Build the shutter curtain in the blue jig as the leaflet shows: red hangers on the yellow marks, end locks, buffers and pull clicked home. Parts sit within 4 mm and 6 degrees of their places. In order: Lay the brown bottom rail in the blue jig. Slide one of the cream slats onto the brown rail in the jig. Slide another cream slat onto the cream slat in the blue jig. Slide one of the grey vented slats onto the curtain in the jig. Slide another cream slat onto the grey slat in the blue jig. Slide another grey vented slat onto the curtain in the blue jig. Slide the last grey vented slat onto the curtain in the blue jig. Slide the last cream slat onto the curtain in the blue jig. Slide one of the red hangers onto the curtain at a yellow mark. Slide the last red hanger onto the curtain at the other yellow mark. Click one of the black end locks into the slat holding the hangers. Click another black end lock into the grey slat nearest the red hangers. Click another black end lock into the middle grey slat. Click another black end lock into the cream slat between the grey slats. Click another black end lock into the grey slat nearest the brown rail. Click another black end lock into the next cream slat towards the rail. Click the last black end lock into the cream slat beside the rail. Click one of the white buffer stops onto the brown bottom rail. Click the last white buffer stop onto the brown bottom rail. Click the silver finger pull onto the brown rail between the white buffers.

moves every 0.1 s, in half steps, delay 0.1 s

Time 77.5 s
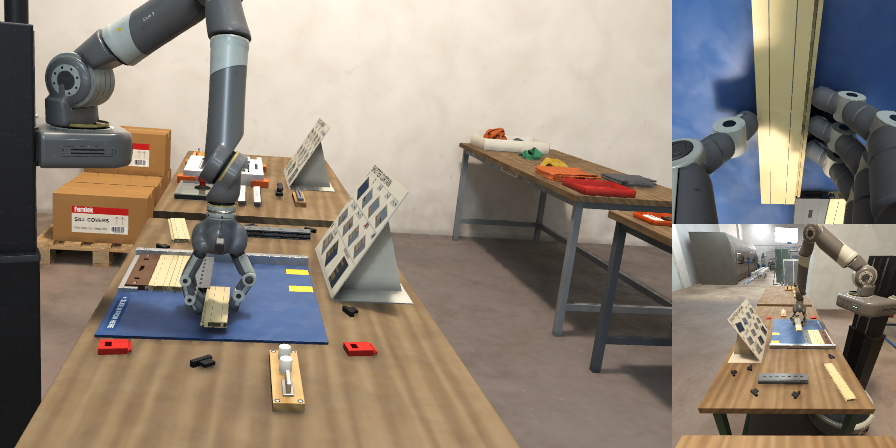C514 R448631601500600495400500490049t500463676i530534678m500535678r470535678e434472641

R504474482t500493500i500508500m500507500r500507500
R510478460496500500500r500505500
R517490436492500500500
R525496410490500498500
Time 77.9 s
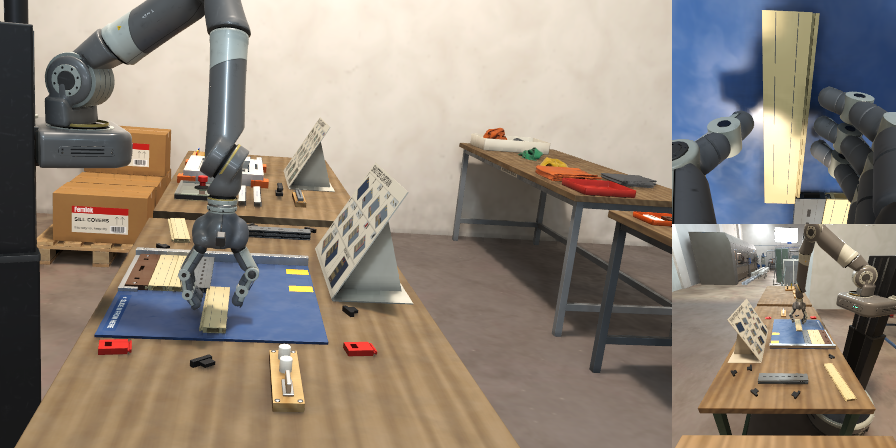C514 R449627594500600493400500490061t500457676i530542678m500541678r470541678e433470642

R529494394488498498500r500501500e510524468
R527492392488498498500
R527494400488498498500
R527504422490498500500
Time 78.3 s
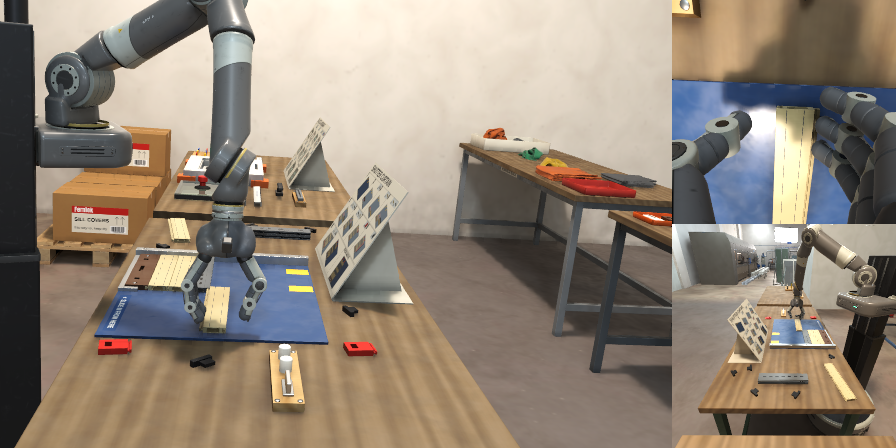C514 R456626571502599485401500489063t500456676i530542678m500542678r470542678e436476636

R527514448494500500500
R522518478496500498500
R514516500
R504510522
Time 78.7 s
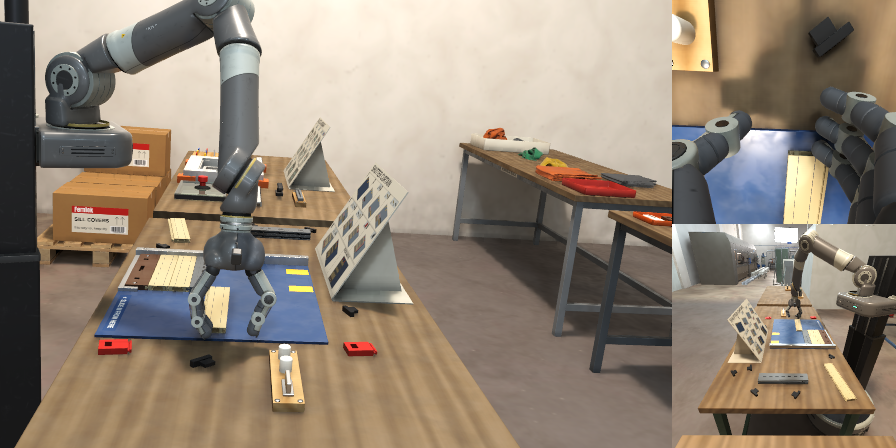C514 R461629562502598482401500489063t500456676i530542678m500542678r470542678e440483633

R497504542500500500500
R493500568506500500500
R491500592510500500500
R487502602510500502500
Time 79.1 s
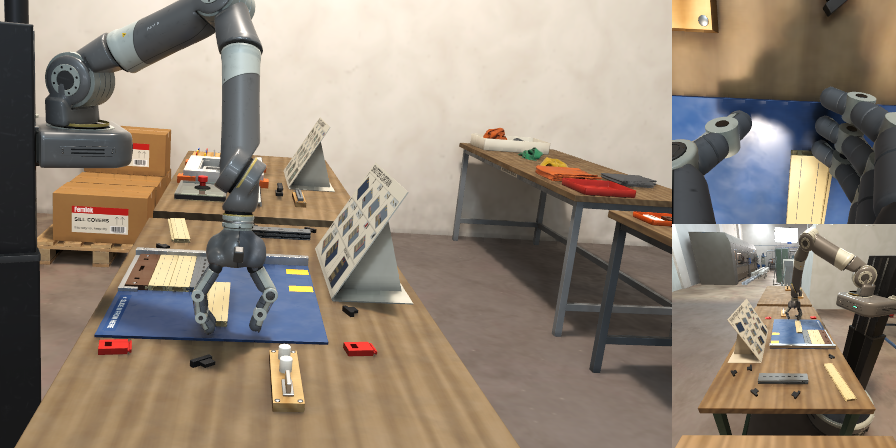C514 R460630573502599484401500489063t500456676i530542678m500542678r470542678e440481637

R489504610510500502500
R489504612512500502500
R487502608512500502500e488476530
R487502602512500502500
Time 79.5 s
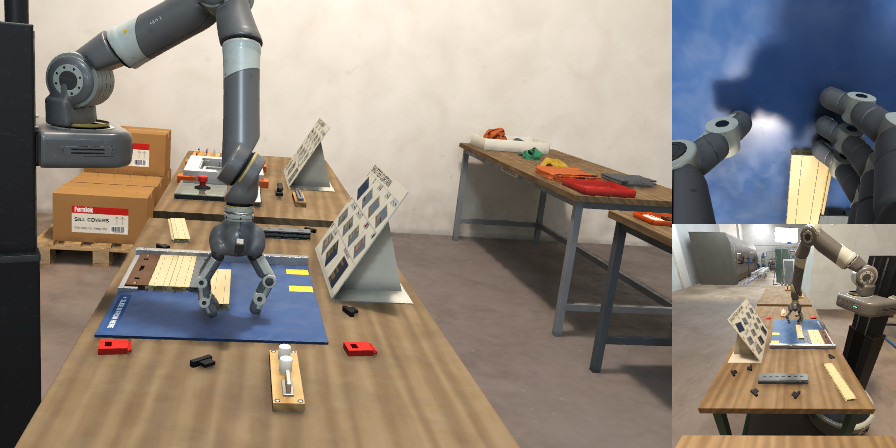C514 R457631598501600492401500489063t500456676i530542678m500542678r470542678e438476646

R489502594512500502500
R493502570508500502500
R495502542506500500500
R498502526504500500500
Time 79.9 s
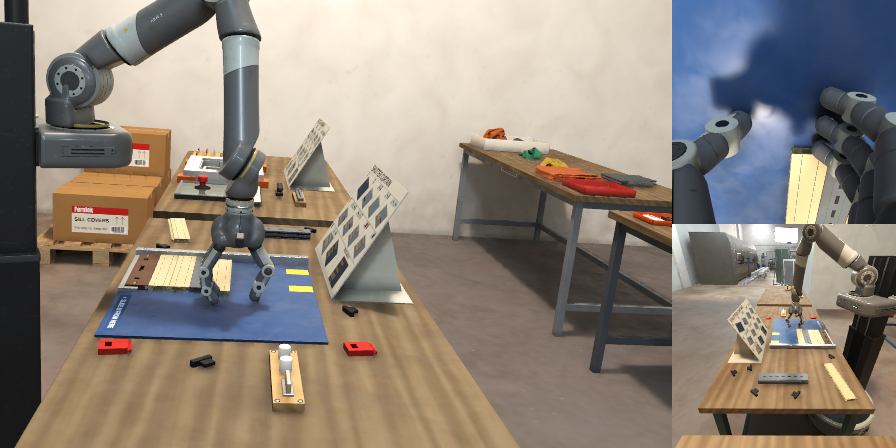C514 R455631616500600498401500489063t500456676i530542678m500542678r470542678e436472652

R498500518
R498500512
R500500504502500500500
hold
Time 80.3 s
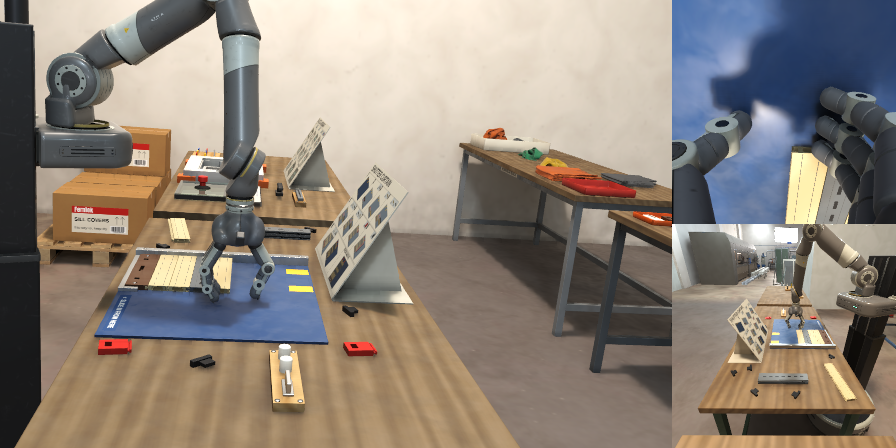C514 R455631619500600499401500488063t500456676i530542678m500542678r470542678e435471653

hold
R500492492
R500480484
R502466488500498500500
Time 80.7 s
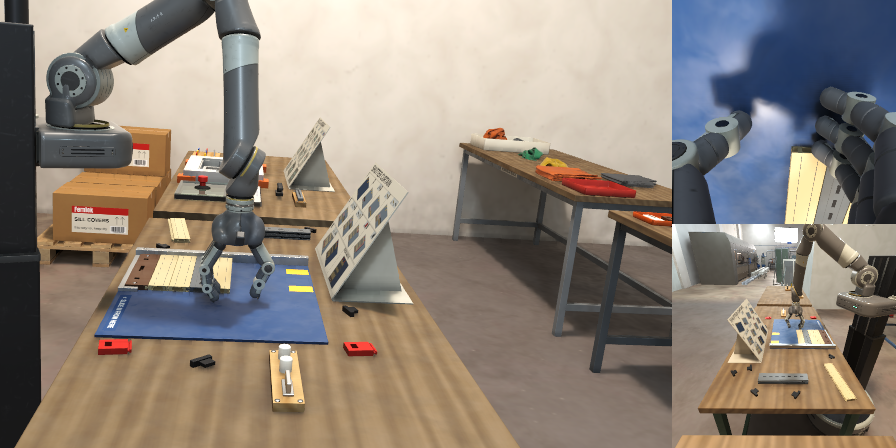C514 R455630618500600500401500488063t500456676i530542678m500542678r470542678e435471653

R502460502500492500500
R502466524500476500500
R501480546500458500500
R503486570500438500500
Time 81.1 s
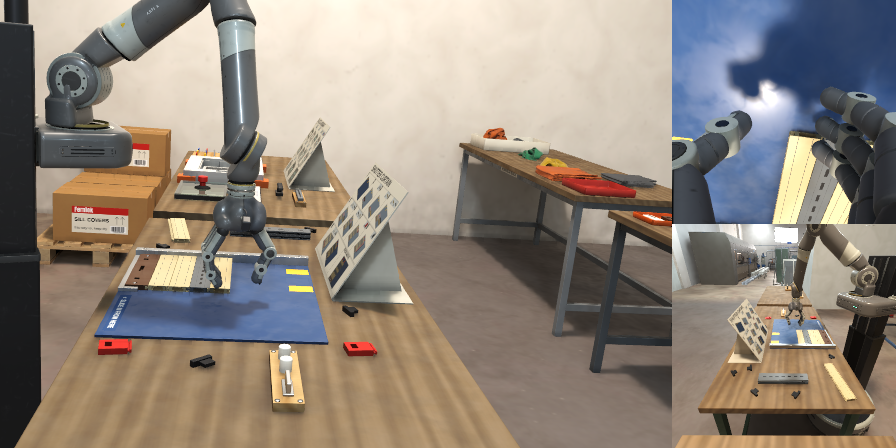C514 R456622621500600500403500475063t500456676i530542678m500542678r470542678e431465656

R505486590500420500500
R503488602500410500500
R503492608500406500500
R505496608500404500500
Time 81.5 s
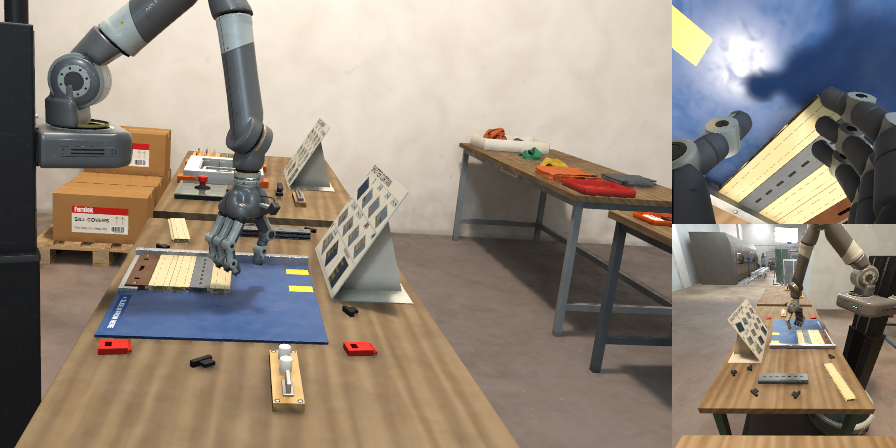C514 R456620641500600500437500422063t500456676i530543678m500542678r470542678e426460663

R505498608500404502500
R505498608500404502500
R505498608500404500500
R505500606502406500500
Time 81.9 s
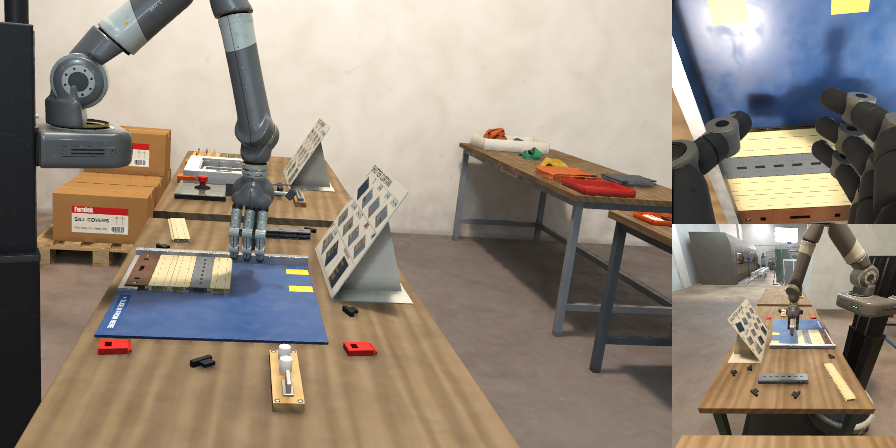C514 R457619666500600499508499400063t500456676i530543678m500542678r470542678e422458673

R505500608502406500500e494502528
R505500608502404500500
R503500606502404500500
R503500608500406500500
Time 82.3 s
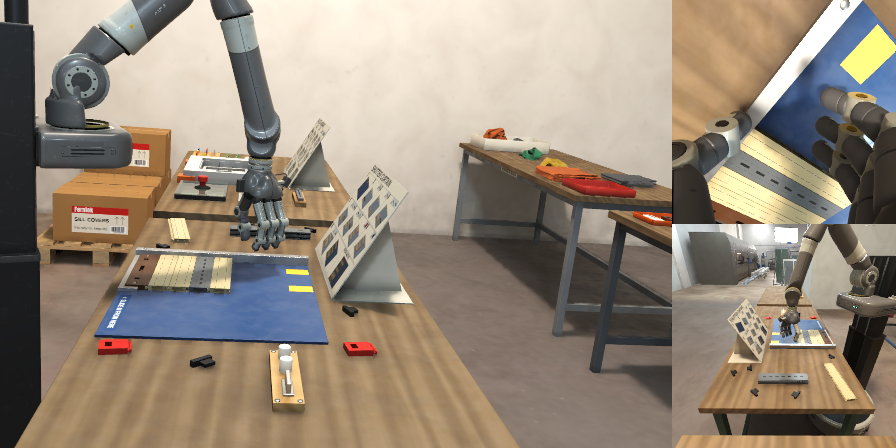C514 R458619690500600500575500433063t500456676i530543678m500542678r470542678e421459681

R505500608500406500500
R505500606502406500500
R505498606502404500500
R505500606500404500500
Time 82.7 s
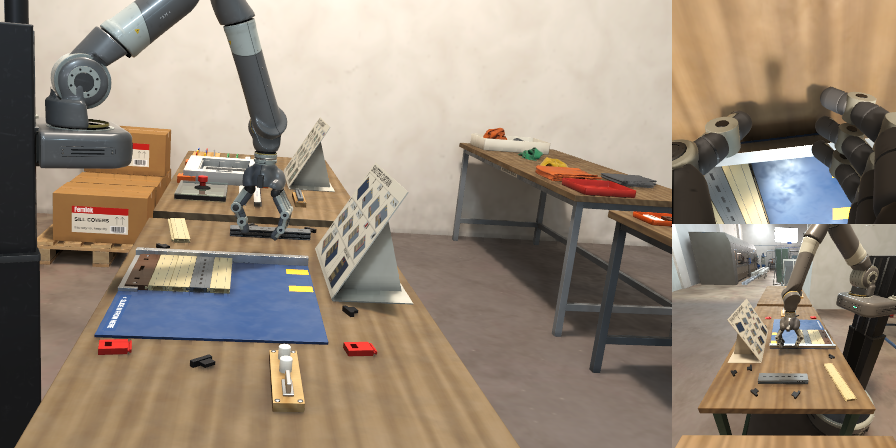C514 R459619714500600500600500502063t500456676i530543678m500542678r470542678e421462689

R505500608500406500500
R503502608500406500500
R505502606502404500500
R505502606502404500500
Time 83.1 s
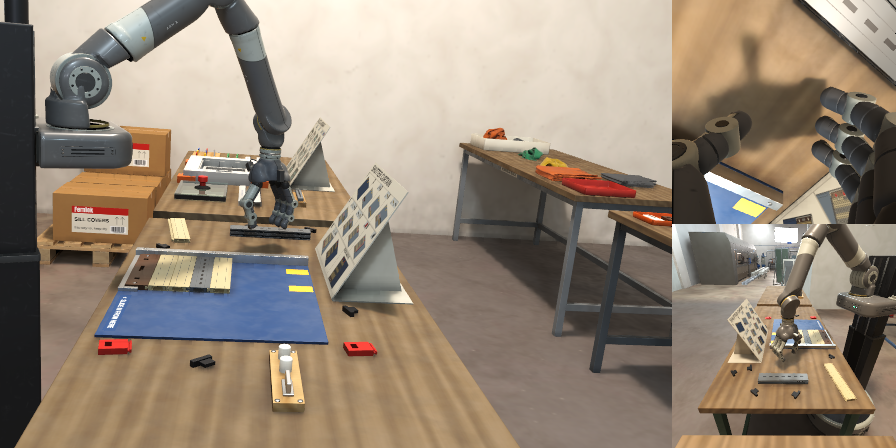C514 R460619739500600499571501570063t500456676i530543678m500542678r470542678e423468696

R505502606502406500500
R503504596500416500500
R503506580500428500500
R503504558502448500500
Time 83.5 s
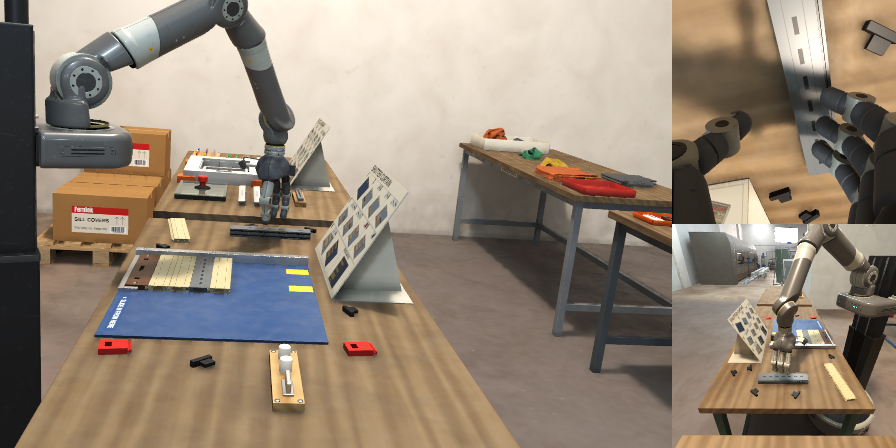C514 R461620761499600499510501599063t500456676i530543678m500542678r470542678e428478702

R504502536502468498500
R500500516502484498500
hold
R500500500
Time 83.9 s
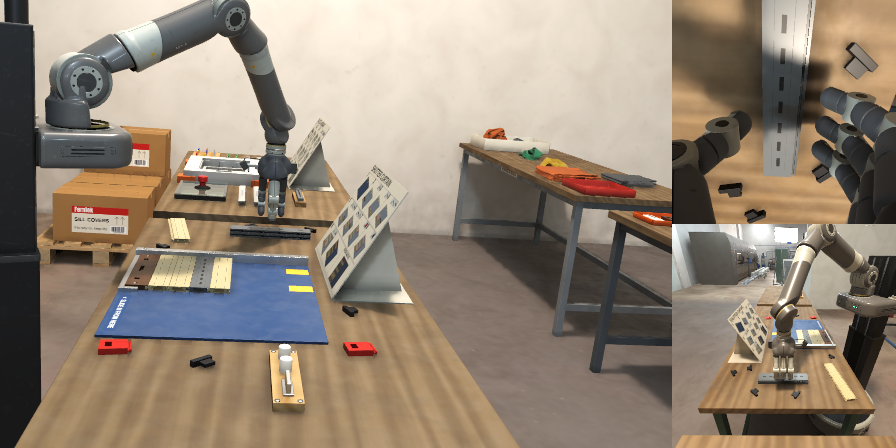C514 R461620768500600500488500599063t500456676i530543678m500542678r470542678e429483705

hold
R500502500
R500512498
R500526498
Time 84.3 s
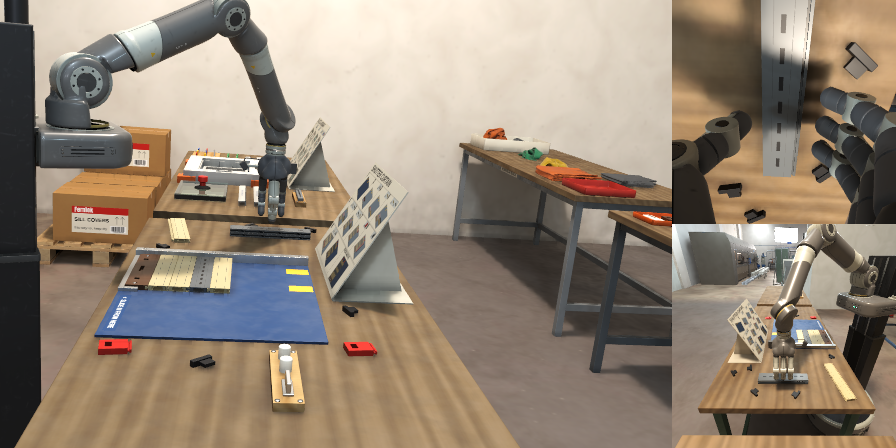C514 R461621768500600500488500599063t500456676i530543678m500542678r470542678e429483705

R500538500
R500544500
R500536500
R500522500
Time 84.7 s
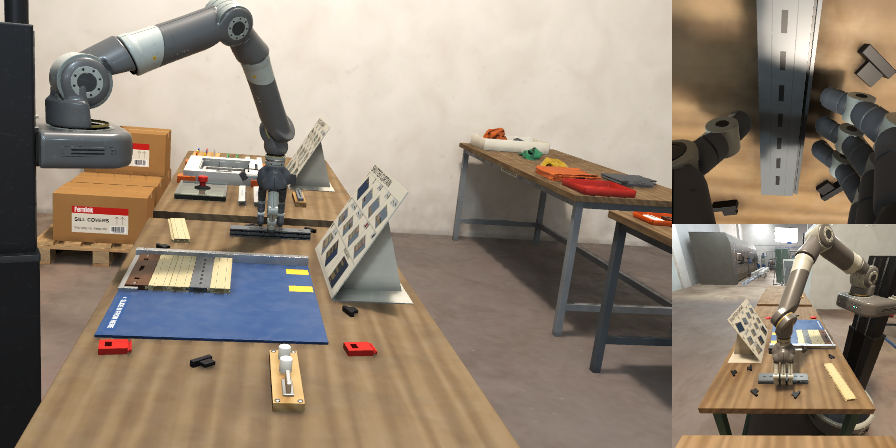C514 R461630768500600500488500599063t500456676i530543678m500542678r470542678e431488707

hold
R500502500
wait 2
Rt500504500i500496500m500496500r500496500
Rt500507500i500494500m500494500r500494500
